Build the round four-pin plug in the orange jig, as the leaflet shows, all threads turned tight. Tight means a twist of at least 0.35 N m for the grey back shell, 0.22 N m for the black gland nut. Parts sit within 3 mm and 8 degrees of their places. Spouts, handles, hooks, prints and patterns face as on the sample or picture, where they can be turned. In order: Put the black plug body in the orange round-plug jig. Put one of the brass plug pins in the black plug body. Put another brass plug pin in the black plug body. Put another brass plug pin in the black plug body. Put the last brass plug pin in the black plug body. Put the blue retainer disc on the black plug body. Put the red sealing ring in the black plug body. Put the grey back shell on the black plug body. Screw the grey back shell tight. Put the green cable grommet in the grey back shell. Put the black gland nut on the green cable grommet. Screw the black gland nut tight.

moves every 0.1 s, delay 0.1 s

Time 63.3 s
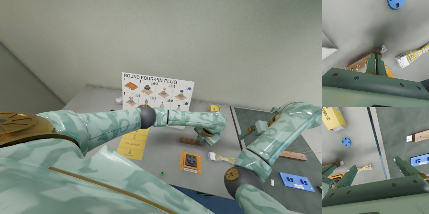C550 R611623299500600500597500475110e559594256 L556647309500600500555500417005e484585309 E528550

L499479498
L494471489
L488469477
L481478465
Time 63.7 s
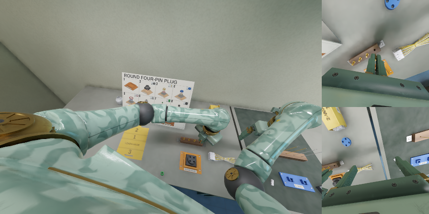C550 R611623299500600500597500475110e559594256 L554638306501600500555500417005e482584312 E528550

L477490458
L476499457
L478503460e492510496
L484506470
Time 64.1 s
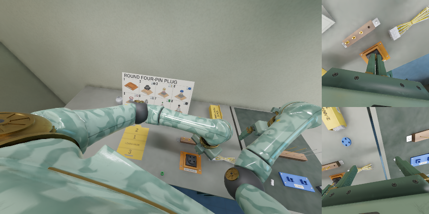C550 R611623299500600500597500475110e559594256 L545634289501600500555500417005e478584314 E528550

L490507482
L495505492
L498502497
hold
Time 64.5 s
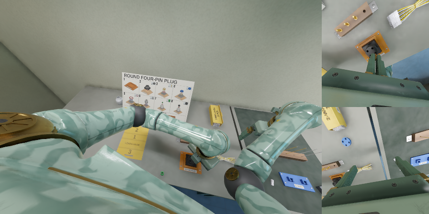C550 R611623299500600500597500475110e559594256 L541636282500600500555500417005e476588312 E528550

hold
L500503499
L500506499
L500509499
L500510499
